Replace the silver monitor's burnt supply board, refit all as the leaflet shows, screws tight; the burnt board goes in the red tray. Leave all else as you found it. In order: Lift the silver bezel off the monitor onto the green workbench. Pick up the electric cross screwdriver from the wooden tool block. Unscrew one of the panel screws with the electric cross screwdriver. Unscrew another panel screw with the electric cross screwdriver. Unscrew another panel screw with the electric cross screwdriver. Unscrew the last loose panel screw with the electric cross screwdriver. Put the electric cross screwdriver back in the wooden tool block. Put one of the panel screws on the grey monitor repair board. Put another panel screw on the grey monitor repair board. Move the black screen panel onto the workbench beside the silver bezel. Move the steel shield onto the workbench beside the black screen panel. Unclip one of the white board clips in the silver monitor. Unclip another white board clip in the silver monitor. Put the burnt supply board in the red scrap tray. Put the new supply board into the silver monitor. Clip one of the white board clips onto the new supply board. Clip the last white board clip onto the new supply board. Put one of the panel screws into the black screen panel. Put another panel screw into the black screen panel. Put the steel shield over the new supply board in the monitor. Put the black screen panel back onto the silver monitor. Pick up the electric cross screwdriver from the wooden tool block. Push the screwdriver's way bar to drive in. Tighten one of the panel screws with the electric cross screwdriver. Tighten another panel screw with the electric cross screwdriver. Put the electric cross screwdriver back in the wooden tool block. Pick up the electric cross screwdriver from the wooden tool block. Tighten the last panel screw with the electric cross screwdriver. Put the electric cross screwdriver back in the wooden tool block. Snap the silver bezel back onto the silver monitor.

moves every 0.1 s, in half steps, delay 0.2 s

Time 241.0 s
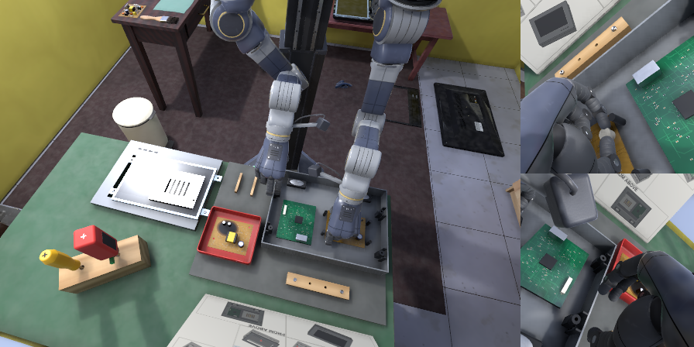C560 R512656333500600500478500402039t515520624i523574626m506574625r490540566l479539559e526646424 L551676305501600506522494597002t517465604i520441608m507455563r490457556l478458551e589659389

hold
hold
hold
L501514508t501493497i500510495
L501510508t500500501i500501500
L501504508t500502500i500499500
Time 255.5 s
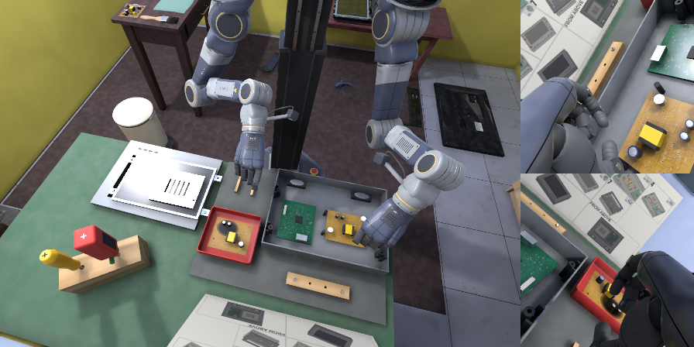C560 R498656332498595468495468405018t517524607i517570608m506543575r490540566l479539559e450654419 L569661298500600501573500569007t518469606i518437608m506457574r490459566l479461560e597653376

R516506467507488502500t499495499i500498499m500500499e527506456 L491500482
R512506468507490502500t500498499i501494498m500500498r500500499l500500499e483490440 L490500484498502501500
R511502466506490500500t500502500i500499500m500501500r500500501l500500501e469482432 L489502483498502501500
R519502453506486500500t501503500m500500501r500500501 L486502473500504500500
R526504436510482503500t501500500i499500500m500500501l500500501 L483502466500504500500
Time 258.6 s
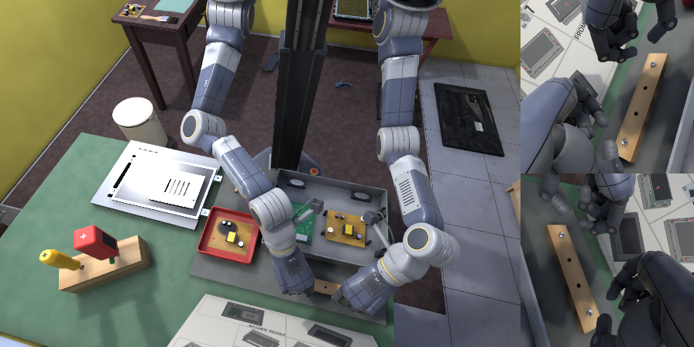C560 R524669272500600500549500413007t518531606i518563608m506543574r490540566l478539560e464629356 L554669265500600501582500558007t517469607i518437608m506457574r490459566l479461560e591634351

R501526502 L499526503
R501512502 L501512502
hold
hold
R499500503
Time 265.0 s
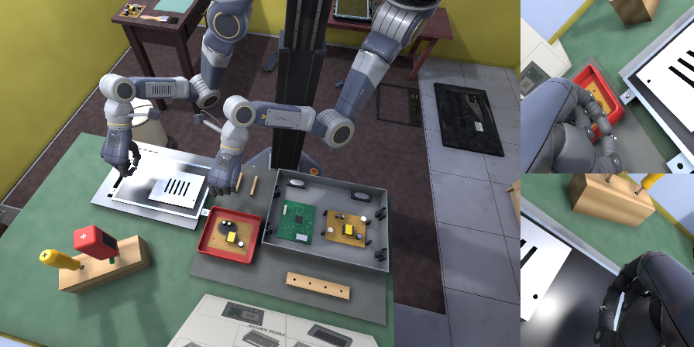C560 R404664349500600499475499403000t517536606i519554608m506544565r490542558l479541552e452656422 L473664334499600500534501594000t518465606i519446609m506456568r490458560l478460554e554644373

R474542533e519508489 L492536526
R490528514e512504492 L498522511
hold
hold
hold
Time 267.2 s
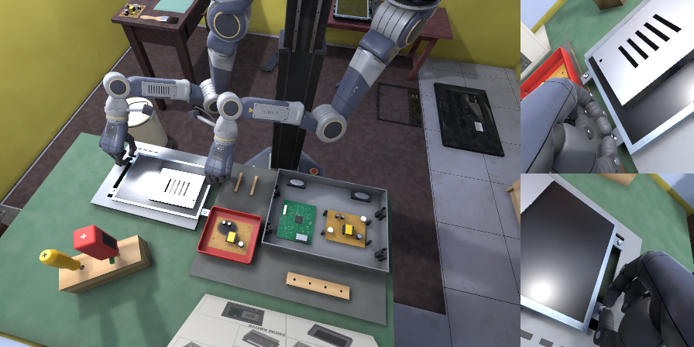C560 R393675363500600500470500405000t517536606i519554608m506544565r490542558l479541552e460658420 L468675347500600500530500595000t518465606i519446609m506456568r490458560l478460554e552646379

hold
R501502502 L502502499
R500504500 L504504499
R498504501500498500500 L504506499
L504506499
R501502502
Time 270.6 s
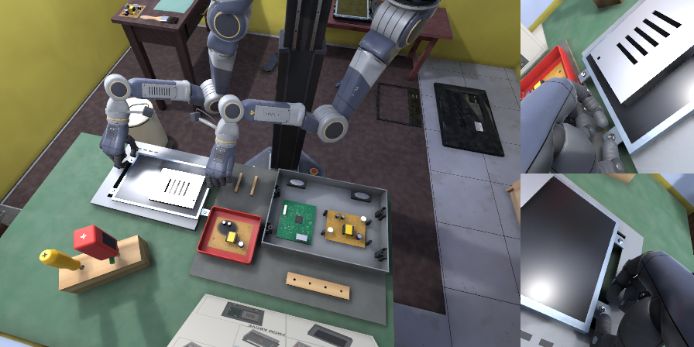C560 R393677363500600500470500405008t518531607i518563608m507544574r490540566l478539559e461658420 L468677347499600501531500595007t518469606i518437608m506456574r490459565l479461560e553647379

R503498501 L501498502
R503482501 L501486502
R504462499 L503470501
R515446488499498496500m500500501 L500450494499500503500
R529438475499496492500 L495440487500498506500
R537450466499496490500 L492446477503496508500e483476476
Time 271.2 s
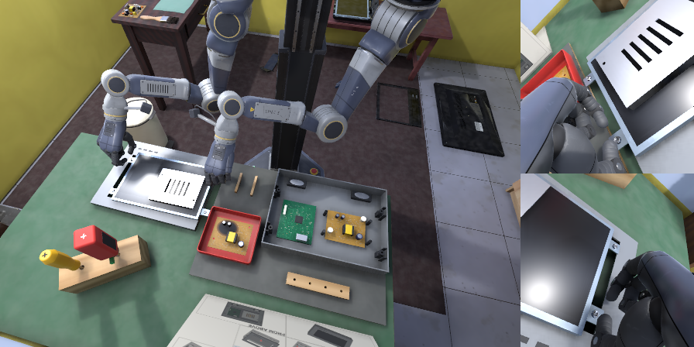C560 R394671363500600500470500405008t517531607i518563608m507544574r490540566l478540559e459658419 L468672346499600501531500595007t518469606i518437608m506456574r490460566l479461560e552646379

R535468468497496492500 L491462474503494509500
R521484482498498494500 L494482483
R509496495 L499496498
hold
hold
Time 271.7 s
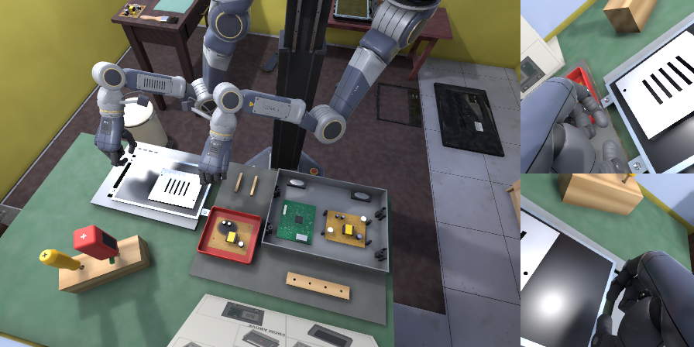C560 R401661355507600499472500404008t517531607i518563608m507544574r490540566l478540559e453656417 L466661341493600502527500596007t518469606i518437608m506456574r490460566l479461560e549642375

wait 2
Lt500501501i500499502
Lt500506508i498491511
Lt501520517i497475517
Lt501534516i498466513
Lt498532508i499473504
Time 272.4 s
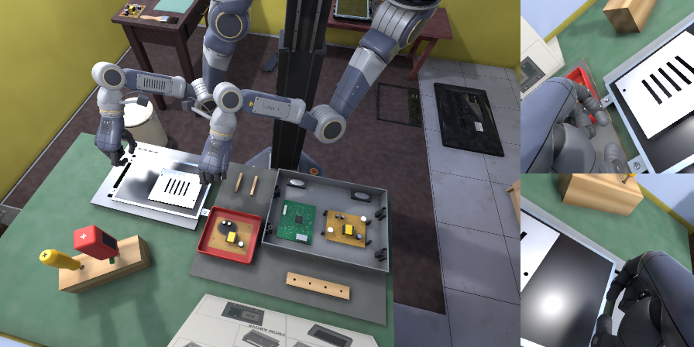C560 R401661355507600498472500404008t517531607i518563608m507544574r490540566l478540559e453656417 L466661341493600502528500596015t518473612i516430617m506456574r490460566l479461560e549642375

L503500501t497521500i500484498
Lt497510498
hold
hold
Rt500499501i499501502
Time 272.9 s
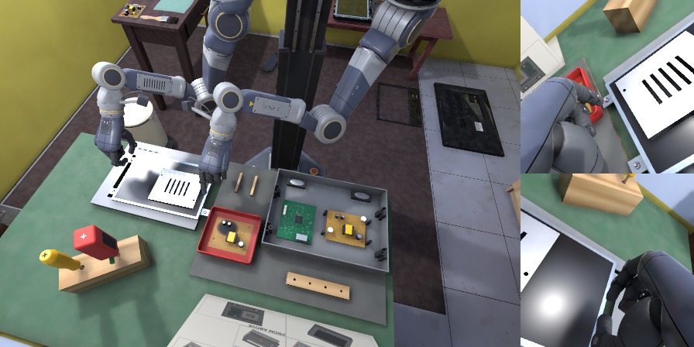C560 R401661355507600498472500404008t517531607i518563608m507544574r490540566l478540559e453656417 L466661341493600502528500596070t516511623i515395624m506456574r490460566l479461560e549642375

Rt501493509i498510511
Rt501481517i497525517
Rt499465515i497534512
Rt500466507i500527504
Rt497478499i501516498
hold
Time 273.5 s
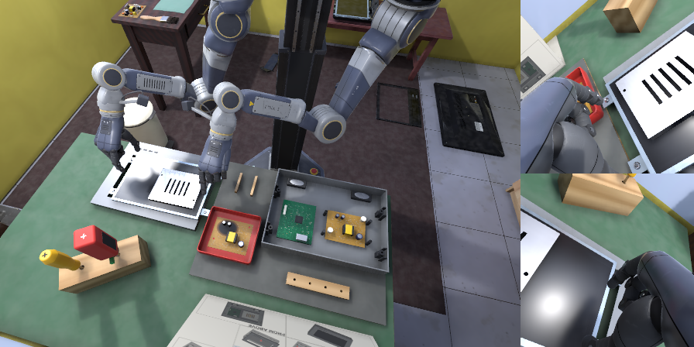C560 R401661355507600498472500404052t517502625i514595626m507544574r490540566l478540559e453656417 L466661341493600502528500596071t515512623i515394624m506456574r490460566l479461560e549642375

hold
hold
hold
R518494485499498496500t500502501i500494502 L497494491502498506500t500498501i500502501
R537486468497494492500t500510501i500483502 L492486477503494509500t500490501i500510502
R551482452496492489500t500512501i500484501 L488480466502492512500t500488501i500511501
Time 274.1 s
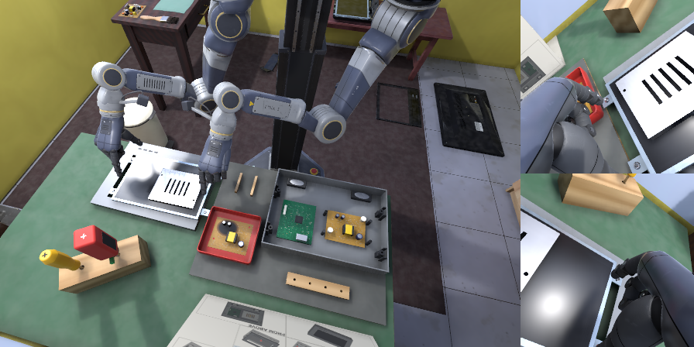C560 R401661355507600498472500404072t515488623i515605624m507544574r490540566l478540559e453656417 L466661341493600502528500596071t515512623i515394624m506456574r490460566l479461560e549642375

R557480446497494486500t500513501i500489500 L487480464503492514500t500487500i500511500
R550482455498494488500i500490500 L487482471502494512500i500507499
R537488468497496491500i500489500 L491486480501496508500t500497498i500510499
R520494484t500503498i500496500 L497492491502498506500t500496499i500512500
Rt500508499i500496500 Lt500488500i500510500
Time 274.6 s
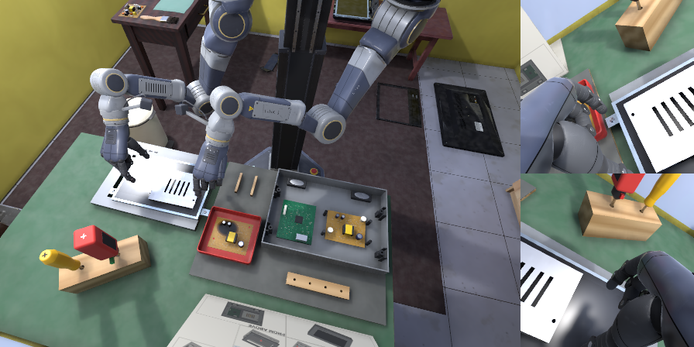C560 R414657343517598497478501402046t515504626i515585626m507544574r490540566l478540559e450655413 L462656333482598504522500598048t515496626i515410625m506456574r490460566l479461560e547639372

Rt500510500i500498500 L503500501
Rt500503500i500495499 Li501509499m500500499l500500499
Rt501515499i502483497m500500498r500501498l501500499 Lt500500499i500501500m499500500l500501500
R503508501t500503500i500501500m499500500r499500500l501500500 L501510502t500495499i500506499l500500499
R507534502500498500500t499501500 L497536503497500499500t500499500i500497500m500500501l500500501
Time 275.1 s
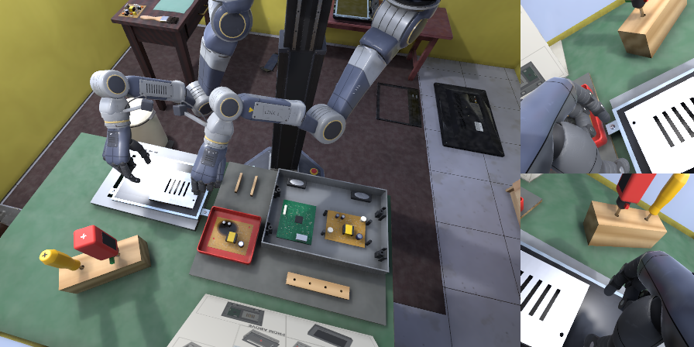C560 R416656341520598496479500402033t515512625i515576625m507544575r490540566l478540559e450655412 L461655332480598505521499598029t515485624i515424625m506456574r490460566l479461559e547639372

R509556501t499497500m500500501r500500501 L495558504
R509564501 L497568503i500496501
R511558500e530512513 L494560502
R518536498 L487538505
R520514497 L481514507
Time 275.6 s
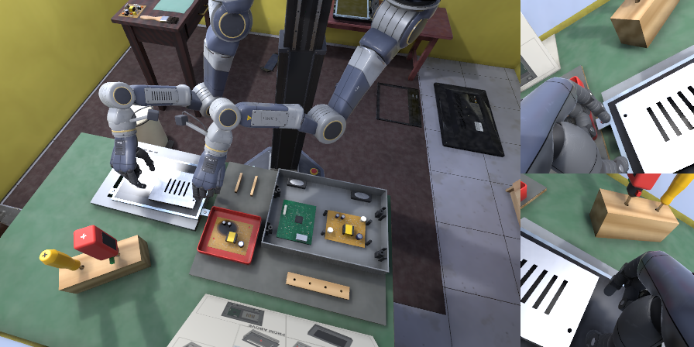C560 R417666341520598496480500402029t515517624i515577625m506544574r490540566l479539559e457657414 L460666332481598504521500598028t515483624i515423625m506456574r490460566l479461560e549641374

R515504499
hold
hold
R506480500t503499500 L499480503
R510460499i501499500 L503460503
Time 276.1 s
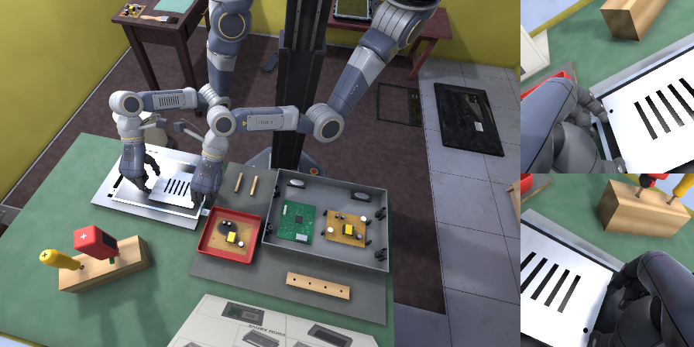C560 R420671340519598496479500402029t513517624i514578625m506544574r490540566l479539559e461659415 L457671332481598504521500598029t514483624i515423626m506456574r490460566l479461560e547641375

R534452494 L526450497t503500501
R564454488 L556452490
R591470482t504500501 L583470483i501501499
R606488477 L599490479t504500500
R613498477 L603500480
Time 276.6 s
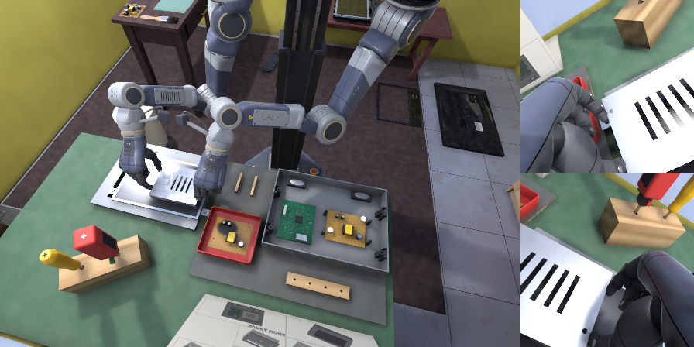C560 R426662339519598496479500402029t513516624i515577625m506544574r490540566l479539559e459658414 L463662331481598504520500598029t513484625i515423626m506456574r490460566l479461560e550642373

R611500477t504500500 L603500480i501500500
R611502477 L603500480t505500500
R611502477t505501500 L603500480i501500501e559524517
R613500477499500498500 L603500478500502500500
R613500477 L603500478
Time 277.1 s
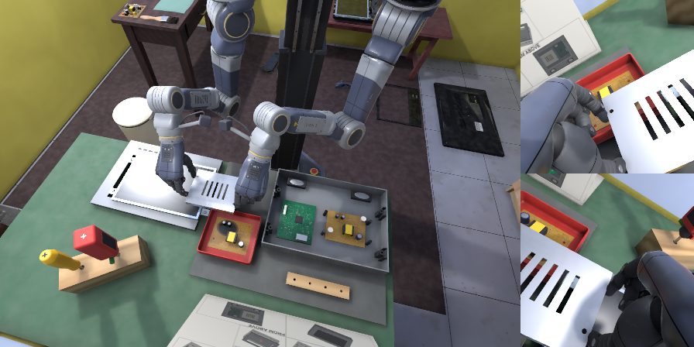C560 R454660332519598496479500402029t514516625i515577625m506544574r490540566l479539559e470661414 L491661324481598504521500598029t514484625i515423625m506456574r490460566l479461560e568652378

R613500478e490498489 L603500480
R611500479i501500501 L603500480t505500499
R611500477t505500500 L603500480
R611502477 L603500480t505500500
R611502477t505500500 L603502478
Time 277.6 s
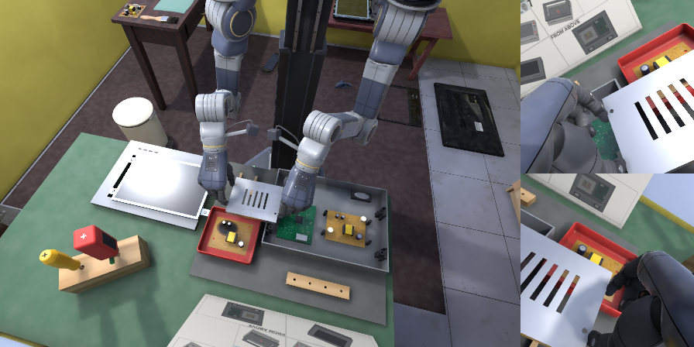C560 R482660326519598496479500402029t514516625i515577625m506544574r490540566l479539559e471661413 L520660318481598504521500598029t514484624i515423626m506456574r490460566l479461560e581658386

R611500477 L601502479
R611500477i501499499 L601500481
R611500479t505500500e498470405 L601500481500502500500
R611500479e512466404 L601502481t505499500
R611500477e529464409 L601500479
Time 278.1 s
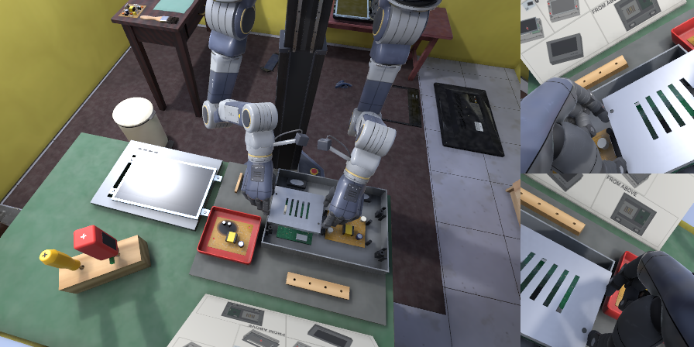C560 R511660319519598496479500402029t515516624i515577626m506544574r490540566l479539559e466657396 L548661311481598504521500598029t515484624i515423626m506456574r490460566l479461560e587659391

R611500477 L601500479
R605502479499502498500 L596506483t505499501
R576520486 L568522488
R544536493 L537536495
R521528499i500501500 L511528500i500500499
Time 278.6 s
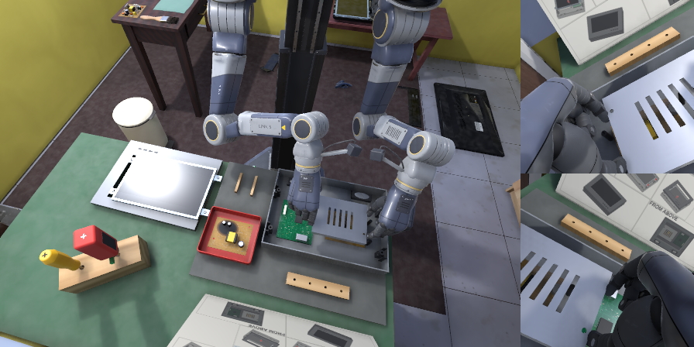C560 R539660313519598496478500402029t515516624i515577625m506544574r490540566l479539559e474648374 L577661305481598504522500598029t515484624i515423626m506456574r490460566l479461560e591659389

Rt505501500
hold
L495500504i500500501
R503502503 L495502504t505500500
R503512503i500500501 L494512506
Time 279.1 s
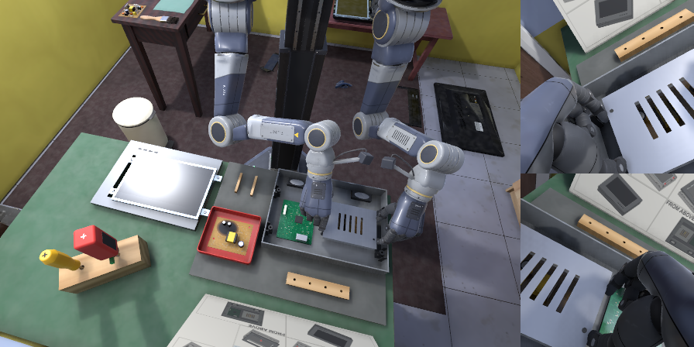C560 R545666312519598496478500402029t515517624i515578625m506544574r490540566l479539559e477648373 L582666303481598504522500598029t515483625i515423625m506456574r490460566l479461560e591659390

R501522504 L492524507t505500499
R501522502 L491524505
R501516502i501499500 L493518505
R503510501 L493510505
Rt506500501
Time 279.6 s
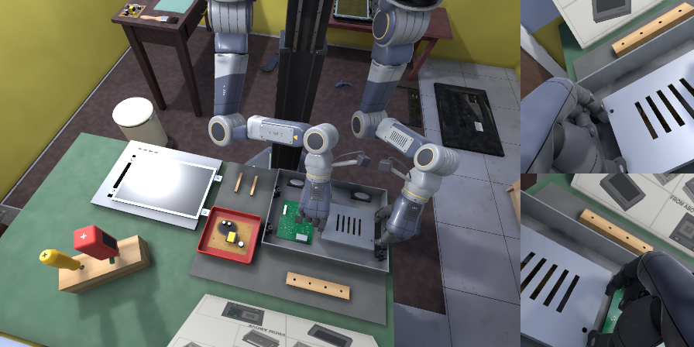C560 R545669312519598496478500402029t515517624i515578626m506544574r490540566l479539559e476650375 L582670304481598504522500598029t515484624i515423626m506456574r490460566l479461560e591660393

R503500503500498500500i500499500 L495502504
Lt505500501
Rt505500500
R503500501t505497500i500503500 Lt505503501i501497500
R497500503i500504499 L501500504i501497499
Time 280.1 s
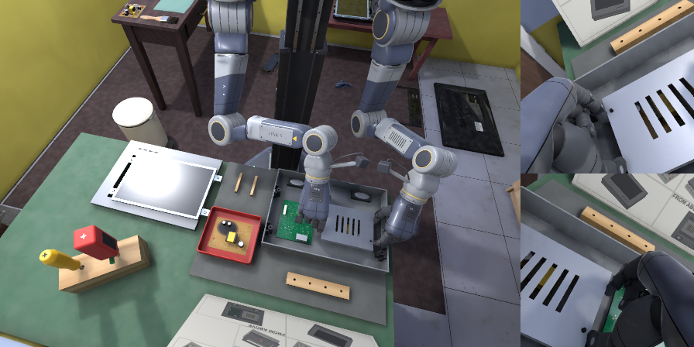C560 R545670312519598496479500402029t516516625i515577626m506544574r490540566l479539559e476650376 L582671304481598504522501598029t515484624i515423626m506456574r490460566l479461560e590660393

R489500504t505497499 L509500501t505503500i501497499
R489500504t504497499 L509502501t504503500
R493500505 L507500502t501503500
R495496504t497499500 L503496501t497501500i499500501
R496490501t496501500e496492489 L500490500t496499500
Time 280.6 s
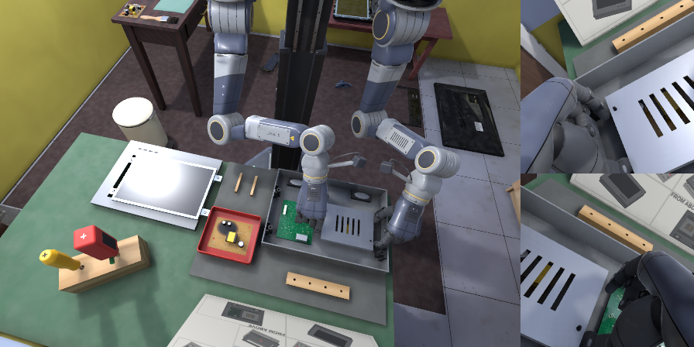C560 R543670312519598496479500402034t520513624i515581625m506544574r490540566l479539559e475651377 L583671303481598504522500598034t519487625i516419625m506456574r490460566l479461560e591660393

R498466501t496501500e499484475 L501474502
R494442502e502480470 L497456503
R467440510e489490487 L485444505
R435452519e470504511 L467440510t499500500
R410470526e460516536 L442460517
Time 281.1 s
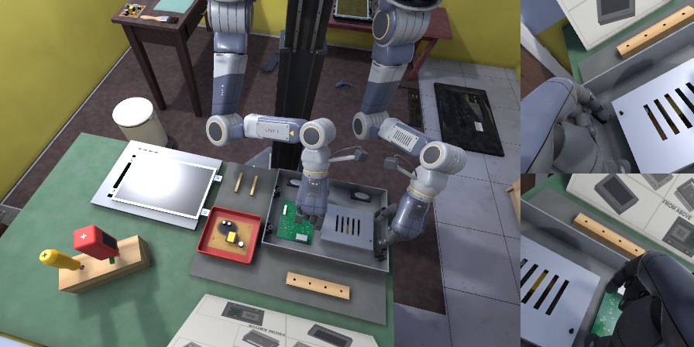C560 R542663312520598496479500402034t516513624i515581625m506544574r490540566l479539559e475648374 L584665303481598504522500598034t516487625i515419626m506456574r490460566l479461560e592659390

R398488528e457524558 L423482521
R395496527e463526569 L415494524
R396496529e474526569 L417496523
R398496528e483522570 L419494523
R398498528501500502500e492518567 L419494523
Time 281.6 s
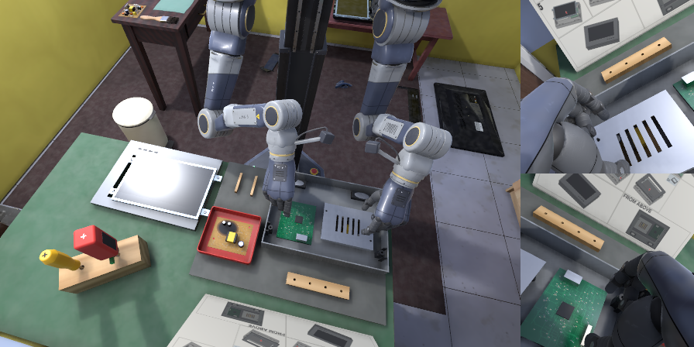C560 R518655318520598496479500402034t515513624i515581625m506544574r490540566l479539559e465653386 L568656307481598504522500598034t515487625i515419626m506456575r490460566l479461560e589658388

R398496528 L417494523499502498500
R398496528501500502500 L418496525
R397496526 L420496525
R398498528 L419496523
R398500528 L419498523
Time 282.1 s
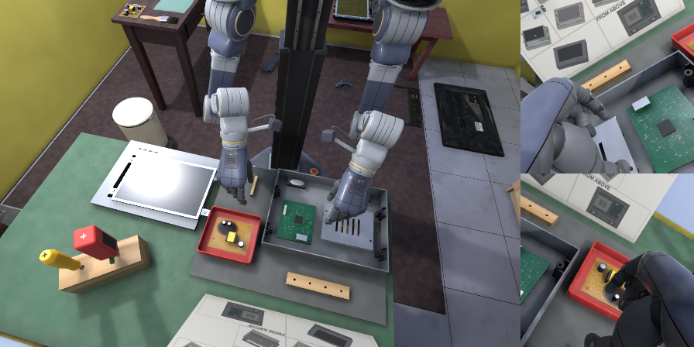C560 R490653326519598496479500402034t515513624i515581625m506544574r490540566l479539559e464659405 L545654313482598504523500597034t515487625i515419626m506456575r490460566l479461560e586658387

R398502528 L419500523
R398504528501500502500 L419502523500500500500
R398508528 L419506523
R398510528e474494509 L419508523
R399510528 L419510523
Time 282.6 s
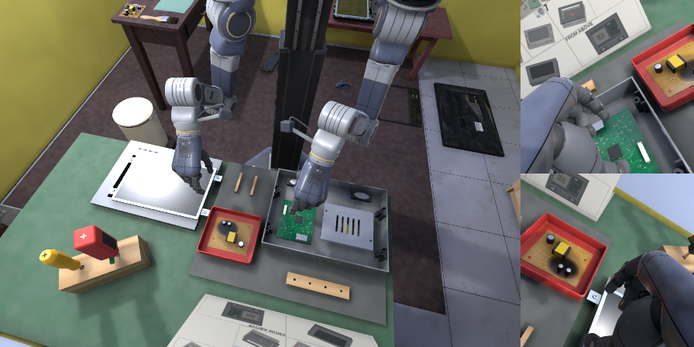C560 R461653333519598496479500402034t515513624i515581625m506544574r490540566l479539559e466660412 L522654319482598504523500597034t515487625i515419626m506456575r490460566l479461560e580656382

R399512528501500502500 L420510525
R399512528 L421510524
R399512528 L421512522500502500500
R399512528 L421512522
R399512528 L421512524
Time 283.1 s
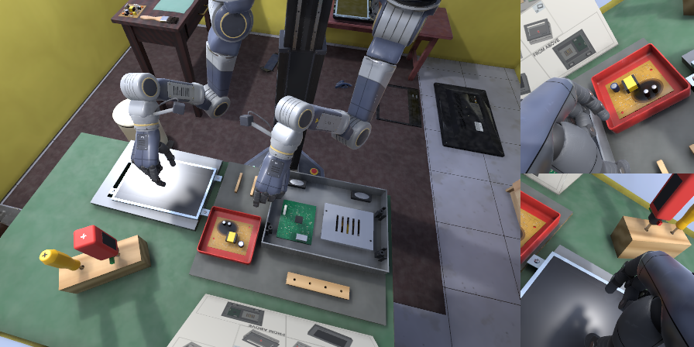C560 R432656340518598496479500402034t515513624i515581625m506544574r490540566l479539559e459658414 L499656325482598504522500597034t515487625i515419626m506456575r490460566l479461560e571653378

R399512528e448476508 L421512524
R400510529 L423510523
R404510528499500503500 L427510522
R421510522 L440508517
R442508517 L460506512
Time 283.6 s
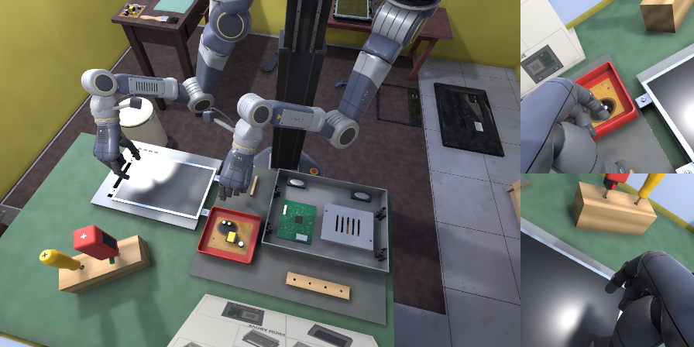C560 R403659347518598497479501402034t515513624i515581625m506544574r490540566l479539559e446652415 L476659331483598504523500597034t515487625i515419626m506456575r490460566l479461560e558647374

R470502511 L481502507
hold
L503500503
hold
hold
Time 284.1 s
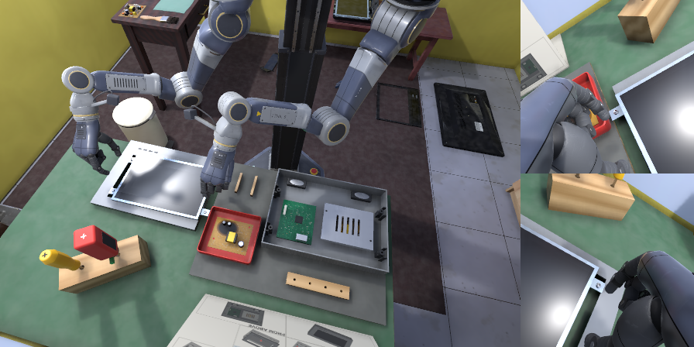C560 R389661350518598496480500402034t515513624i515581625m506544574r490540566l479539559e439648415 L466660333483598504523500597034t515487625i515419626m506456575r490460566l479461560e552643374

hold
R503502501
R503502501
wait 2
R506522500 L499524503499500498500
R508544499 L495546504e504504501
R508556499501500502500 L495558504
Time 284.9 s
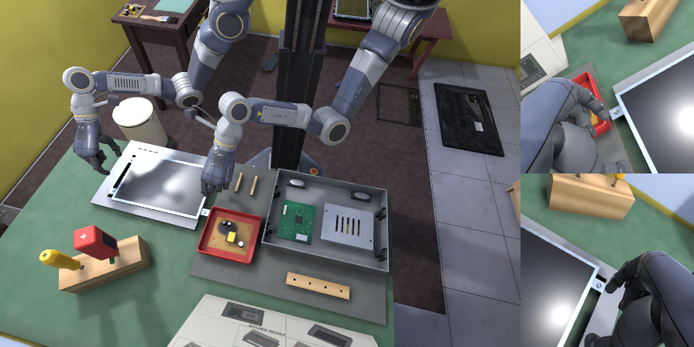C560 R390661350517598496479500402034t515513624i515581625m506544574r490540566l479539559e439649415 L466660333483598504523500597034t515487625i515419626m506456575r490460566l479461560e552643374

R508554499 L496556501
R513538500 L491542505
R519520500 L485524505
R521510499 L483510506
R522504496i500499501 L481502507
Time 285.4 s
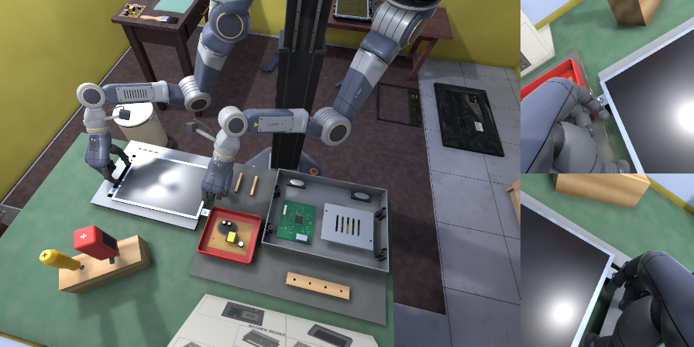C560 R392673350517598497480500402034t515513624i515581625m506544574r490540566l479539559e445653416 L464673334484599504523500597034t515487625i515419626m506456575r490460566l479461560e553645376

Rt502500501i501499501 L484502508t504499500i502500500
Rt504500501
Rt505500501i503498501 Lt506499500i503500500
R516506496t506500500i503498500 Lt507499500
Rt507500500i504498500 Lt508499500i504500500
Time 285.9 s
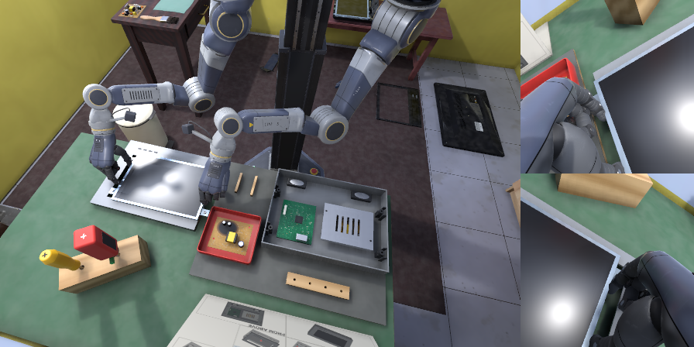C560 R394674350515599496478500403034t511513624i513581625m506544574r490540566l479539559e448654416 L462675334485599504522500598034t511488624i513420625m506456575r490460566l479461560e551644375

Lt509498500
Rt508500501 Lt510498500
Rt509500501i505498501 Li505500501
Ri505497501 Lt511498501
Rt509500500 Lt512497501
R518504496t510500500 Lt512497501i505501501
R518498496i505497500 L486494509t513497501i506501501
R518492496 L486486509t513497500
R518486496t510501500 L486480509t513497500
R519486495t510501500 L486478509
R522490496 L487482511t513498499
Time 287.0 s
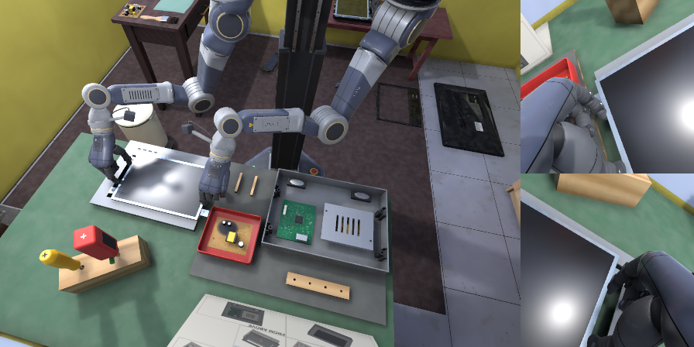C560 R393673350515599497478500403034t513513624i514580625m506544574r490540566l479539559e448654416 L463674334485599504522499598034t513487625i515419626m506456575r490460566l479461560e551644375

Rt511501500 L487486511
R519500495
Ri505497500 Lt513498500
R519498495 L484486510t513498500i503503500
R519474495e486492503 L484460510
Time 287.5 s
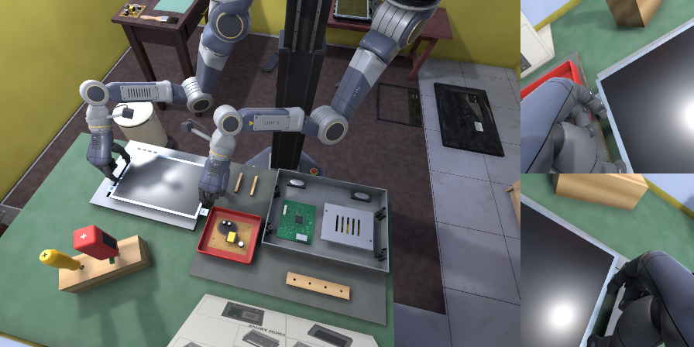C560 R393671350515599497477500403034t514513624i515580625m506544574r490540566l479539559e447653416 L463672334485599504522499598034t514486624i516419626m506456575r490460566l479461560e551644375

R526450495498496494500t511502500 L491436510497502503500t514498500
R553450487 L518436504
R586464478496494495500 L551452494
R609482472t512502500 L574472488
R619494470 L582486485i503502500
